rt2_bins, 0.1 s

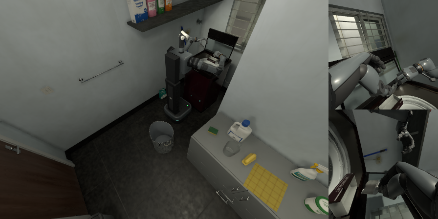R 661 -158 218, 74 45 -50, -19 86 48, 0, tips 17 37 123, 23 46 120, 6 57 124, -14 42 56. L 556 -1 362, 25 -66 -71, -72 37 -59, 53, tips 17 -12 124, 27 -82 125, 6 -81 125, -16 -82 121. Base. Camera -1087 -1054 1301, 36 49 -79, 75 -66 -8

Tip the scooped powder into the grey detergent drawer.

0 128 128 128 128 128 128 255 128 128 128 128 128 128 128 128 128 128 128 128 128 128 128 128 128 128 113 128 128 128 128 128 128 128 128 128 128 128 128 128 128 128
